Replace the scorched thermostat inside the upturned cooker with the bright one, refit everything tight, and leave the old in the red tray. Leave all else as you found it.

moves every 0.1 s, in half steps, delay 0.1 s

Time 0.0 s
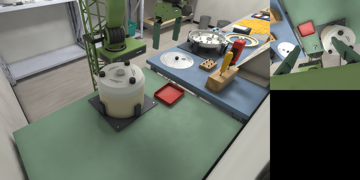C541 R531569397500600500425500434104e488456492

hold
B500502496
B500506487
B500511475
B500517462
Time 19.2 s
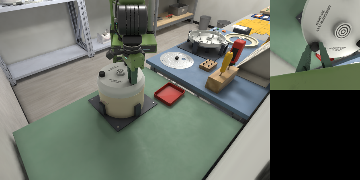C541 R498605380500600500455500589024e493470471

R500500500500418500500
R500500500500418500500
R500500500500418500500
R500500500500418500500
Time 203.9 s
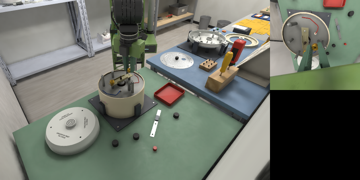C541 R495599388500600500583500444018e492464480

R511502388498580500500
R510500391498582500500
R510502391498582500500
R510504391498580500500
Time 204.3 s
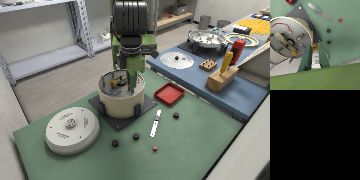C541 R498600363500600501534501406018e493476464

R510504395498580500500
R509512403498582500500
R508524413498582500500
R505540427500580500500
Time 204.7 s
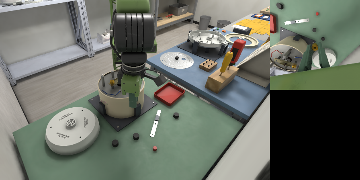C541 R500602341500600500474500403018e494490448

R505554443500580500500
R504568457498582500500
R503582472498582500500
R500592484498580500500
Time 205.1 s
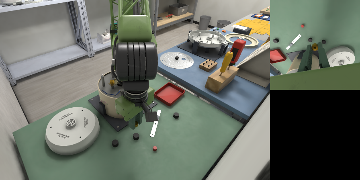C541 R501614330500600500423500436018e495503436

R499602494500580500500
R500604500500576500500
R500600500500558500500
R500584500500538500500
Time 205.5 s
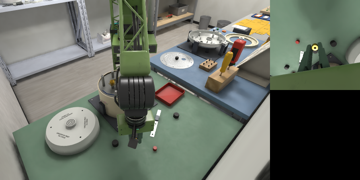C541 R501637328500600500401500489018e496514429

R500564500500520500500
R500546500
R500524502
R500512500
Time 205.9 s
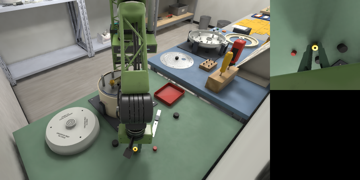C541 R501650328500600500400500502018e496521424

hold
hold
R500500500498500500510
R500500500498500500507
hold
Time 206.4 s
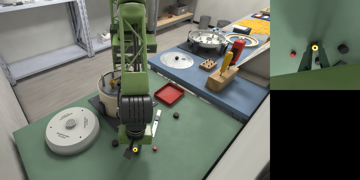C541 R501650328500600500400500502019e496522424

hold
hold
hold
hold
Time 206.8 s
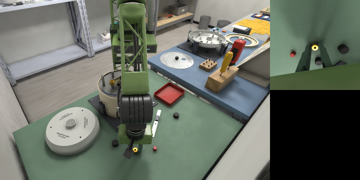C541 R501650328500600500400500502025e496522424

hold
R500470500
R500436500500504500500
R500408502500530500500
R500402500502558500500
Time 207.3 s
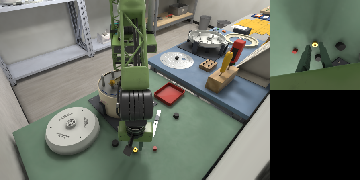C541 R501644328500600499400500503025e496518426

R500402500502574500500
R498404500500578500500
R497412508500580500500
R494418519500582500500
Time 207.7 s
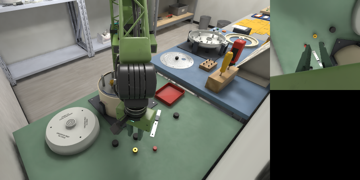C541 R501622328500600500414500551025e496509432

R489432529500584500500
R484442538500584500500
R479454550500582500500
R474466563500582500500
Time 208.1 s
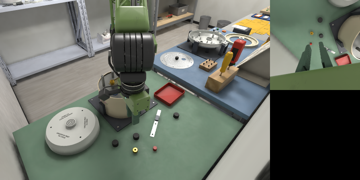C541 R498607334500600500461500592025e494498441

R469478573500584500500
R464490582500584500500
R462496590500584500500
R461498594502586500500
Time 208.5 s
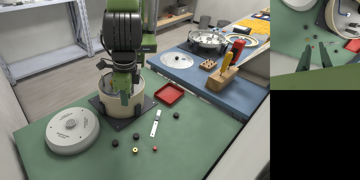C541 R492602350500600499523501597025e490485453

R461500596502586500500
R457500599500586500500
R459498596500584500500
R464504588502580500500
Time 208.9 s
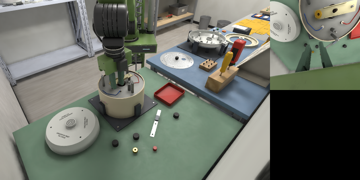C541 R483602371500600499577501563025e485473467

R470516569502566500500
R482532544502540500500
R492540521500518500500
R497540506
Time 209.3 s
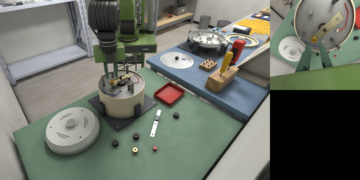C541 R477605386500600500598500521025e482468475

R498526502
R500516498502500500500
R500508498
R500504500
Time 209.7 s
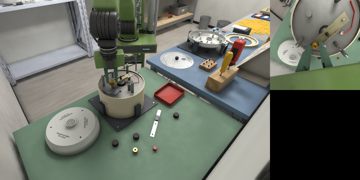C541 R476611387500600500598500518025e482470472

hold
hold
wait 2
R500500500500500500474
hold
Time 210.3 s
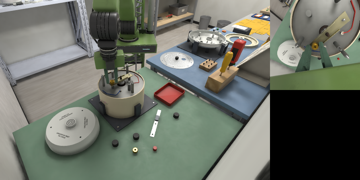C541 R476612387500600500598500518025e482470472

hold
hold
hold
hold
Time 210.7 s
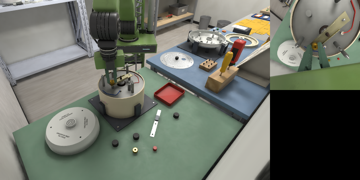C541 R476612387500600500598500518018e482470472

R500500500500484500500
R500500500500452500500
R500500500500428500500
R500500500500420500500
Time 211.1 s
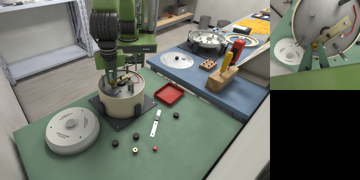C541 R476612387500600500594500534017e482470472

R500500500500418500500
R500500500500418500500
R500500500500420500500
R500500500500420500500
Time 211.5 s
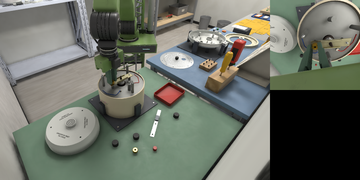C541 R476612387500600500557500582017e482470472

R500500500500418500500
R500500500500418500500
R500500500500420500500
R500500500500420500500
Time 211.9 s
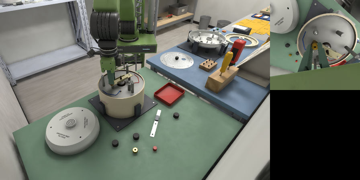C541 R476612387500600500499500600017e482470472

R500500500500418500500
R500500500500418500500
R500500500500418500500
R500500500500418500500
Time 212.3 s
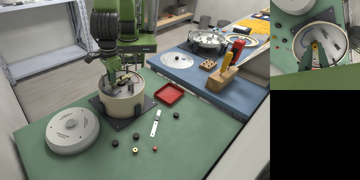C541 R476612387500600500442500581017e482470472

R500500500500420500500
R500500500500420500500
R500500500500418500500
R500500500500418500500
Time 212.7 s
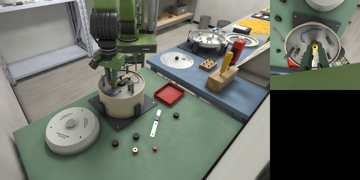C541 R476612387500600500405500532017e482470472

R500500500500420500500
R500500500500420500500
R500500500500418500500
R500500500500418500500
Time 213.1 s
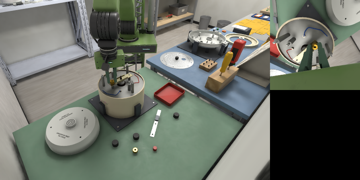C541 R476612387500600500404500472017e482470472

R500500500500418500500
R500500500500420500500
R500500500500420500500
R500500500500418500500
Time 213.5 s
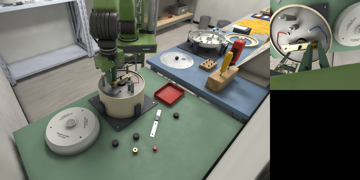C541 R476612387500600500438500421017e482470472

R500500500500418500500
R500500500500420500500
R500500500500420500500
R500500500500418500500
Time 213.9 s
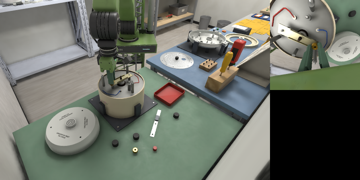C541 R476612387500600500495500400017e482470472

R500500500500418500500
R500500500500418500500
R500500500500418500500
R500500500500420500500
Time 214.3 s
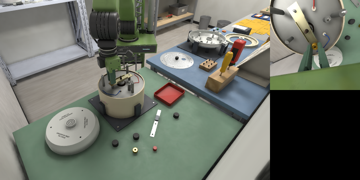C541 R476612387500600500554500416017e482470472

R500500500500420500500
R500500500500422500500
R500500500500450500500
R500500500500482500500
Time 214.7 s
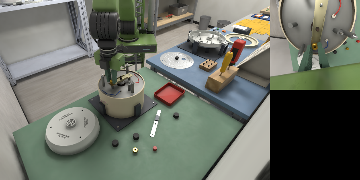C541 R476612387500600500592500462017e482470472

hold
hold
R500500500500512500510
R500502500500526500508
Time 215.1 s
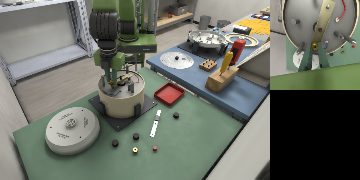C541 R476612387500600500595500470017e482470472

R500502500500550500500
R500500500500572500500
R500500500500580500500
R500500500500582500500
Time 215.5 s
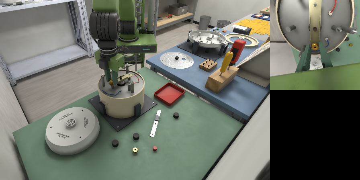C541 R476612387500600500578500438025e482470472

R500500500500582500500
R500500500500582500500
R500500500500582500500
R500500500500582500500
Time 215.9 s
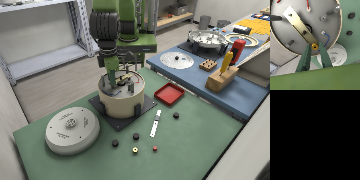C541 R476612387500600500527500404025e482470472

R500500500500582500500
R500500500502582500500
R500500500502582500500
R500500500500582500500
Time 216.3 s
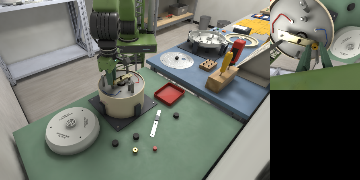C541 R476612387500600500466500406025e482470472

R500500500500582500500
R500500500500582500500
R500500500500582500500
R500500500500582500500
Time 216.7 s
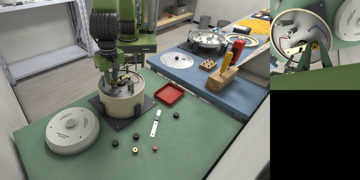C541 R476612387500600500417500444025e482470472

R500500500500582500500
R500500500500582500500
R500500500500582500500
R500500500500582500500
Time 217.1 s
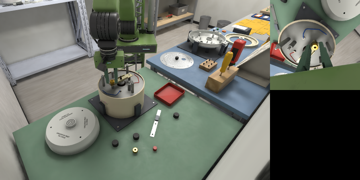C541 R476612387500600500400500503025e482470472

R500500500500582500500
R500500500500582500500
R500500500500582500500
R500500500500582500500
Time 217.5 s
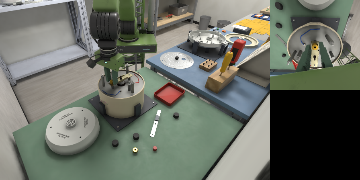C541 R476612387500600500421500561025e482470472

R500500500500582500500
R500500500500582500500
R500500500500582500500
R500500500500582500500
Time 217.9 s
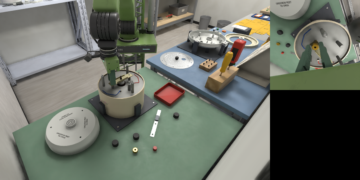C541 R476612387500600500471500596025e482470472

R500500500500582500500
R500500500500582500500
R500500500500582500500
R500500500500582500500
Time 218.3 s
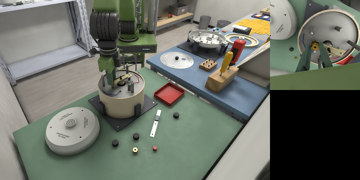C541 R476612387500600500533500594025e482470472

R500500500500582500500
R500500500500582500500
R500500500500582500500
R500500500500582500500
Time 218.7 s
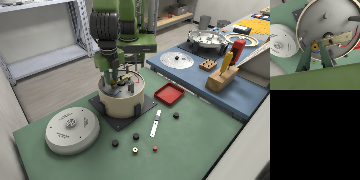C541 R476612387500600500582500557025e482470472

R500500500500560500500
R500500500500526500500
R500500500500506500500
hold
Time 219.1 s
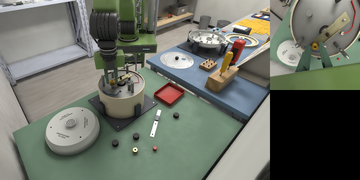C541 R476612387500600500598500518025e482470472

R500500500500500500484
hold
hold
hold
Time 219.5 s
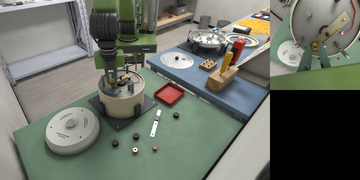C541 R476612387500600500598500518019e482470472

hold
R500500500500478500500
R500500500500444500500
R500500500500424500500
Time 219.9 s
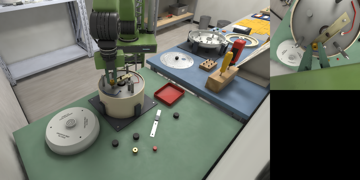C541 R476612387500600500597500524018e482470472

R500500500500420500500
R500500500500420500500
R500500500500420500500
R500500500500418500500
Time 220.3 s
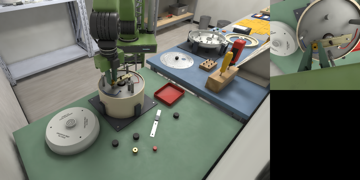C541 R476612387500600500567500574018e482470472

R500500500500418500500
R500500500500418500500
R500500500500420500500
R500500500500420500500
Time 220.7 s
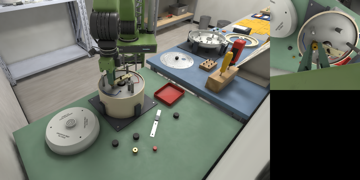C541 R476612387500600500511500599018e482470472

R500500500500418500500
R500500500500418500500
R500500500500420500500
R500500500500420500500
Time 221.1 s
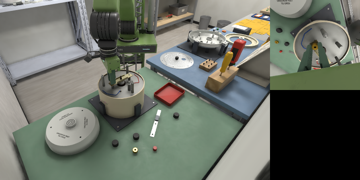C541 R476612387500600500452500588018e482470472

R500500500500418500500
R500500500500418500500
R500500500500418500500
R500500500500418500500
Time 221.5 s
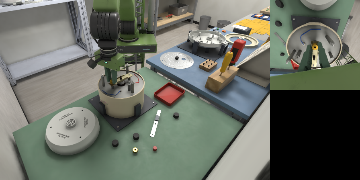C541 R476612387500600500410500544018e482470472

R500500500500420500500
R500500500500420500500
R500500500500418500500
R500500500500418500500
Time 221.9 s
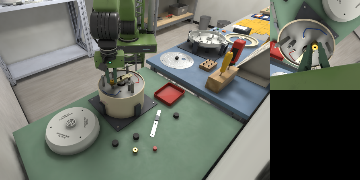C541 R476612387500600500401500484018e482470472

R500500500500420500500
R500500500500420500500
R500500500500418500500
R500500500500418500500
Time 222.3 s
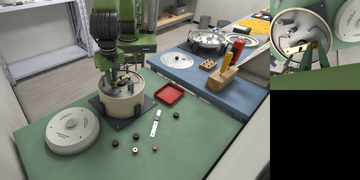C541 R476612387500600500429500430018e482470472

R500500500500418500500
R500500500500420500500
R500500500500420500500
R500500500500418500500
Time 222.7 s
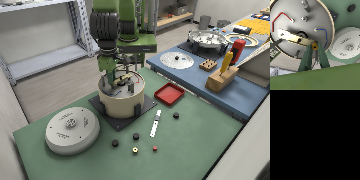C541 R476612387500600500483500401018e482470472

R500500500500418500500
R500500500500420500500
R500500500500420500500
R500500500500418500500
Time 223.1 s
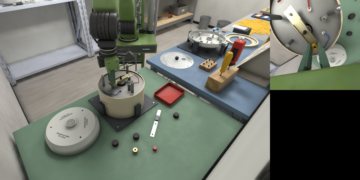C541 R476612387500600500543500410018e482470472

R500500500500418500500
R500500500500418500500
R500500500500426500500
R500500500500456500500
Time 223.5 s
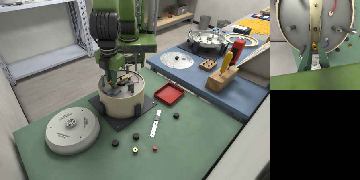C541 R476612387500600500588500452018e482470472

hold
hold
R500500500500502500510
R500500500500512500507
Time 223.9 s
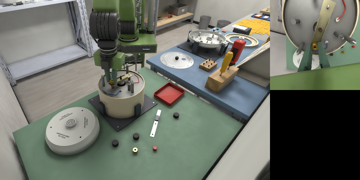C541 R476612387500600500595500470018e482470472

R500500500500526500500
R500502500500550500500
R500502500500572500500
R500500500500580500500
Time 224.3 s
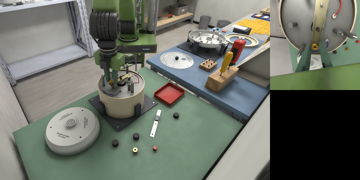C541 R476612387500600500587500450025e482470472

R500500500500582500500
R500500500500582500500
R500500500500582500500
R500500500500582500500
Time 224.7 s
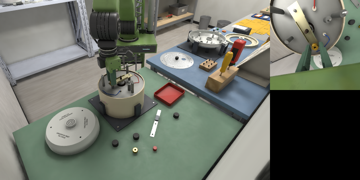C541 R476612387500600500542500409025e482470472

R500500500500582500500
R500500500500582500500
R500500500500582500500
R500500500500582500500
